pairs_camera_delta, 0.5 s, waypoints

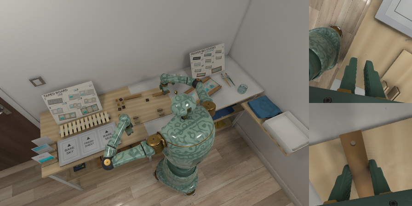R 93 -102 1692, 0 58 81, 30 77 -56, 29. L -206 238 1348, 1 58 82, -59 -66 47, 14. Base. Camera 1382, -1 -58 -82

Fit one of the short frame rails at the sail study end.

R: position x=+180 y=-69 z=-12 rotation rx=-0.6 ry=+10.5 rz=+17.2 grip=-29 | L: position x=+1 y=+0 z=+0 rotation rx=+0.0 ry=-0.1 rz=+0.0 | base forward=+0 left=+0 turn_left=+0.0
